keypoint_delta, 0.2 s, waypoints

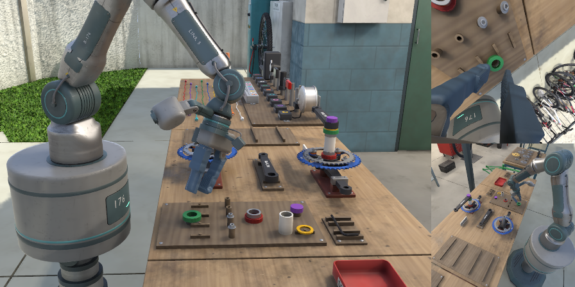R -50 428 964, -33 89 -31, -63 -45 -63, 27. Base. Camera 513, 0 32 95, 100 0 0

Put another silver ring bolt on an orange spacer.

R555506463489495488490489491 B500500500
